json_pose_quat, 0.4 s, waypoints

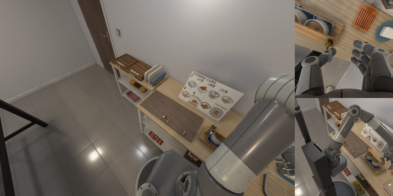R 428 -342 197, 0 0 -100, 18 -98 0, 49, tips 0 -36 176, 30 36 178, 0 37 178, -30 36 178. Base. Camera 2 197 836, 51 34 -79, 55 -83 0
{"arm": {"position": [0.428, -0.342, 0.197], "rotation": [0.000, 0.996, 0.092, 0.001], "gripper": 0.049, "thumb": [0.000, -0.036, 0.176], "index": [0.030, 0.036, 0.178], "middle": [0.000, 0.037, 0.178], "ring": [-0.030, 0.036, 0.178]}, "base": [0.000, 0.000, 0.000]}

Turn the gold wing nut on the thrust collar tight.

{"arm": {"position": [0.436, -0.306, 0.197], "rotation": [0.001, 0.996, 0.095, -0.001], "gripper": 0.052, "thumb": [0.000, -0.039, 0.175]}}
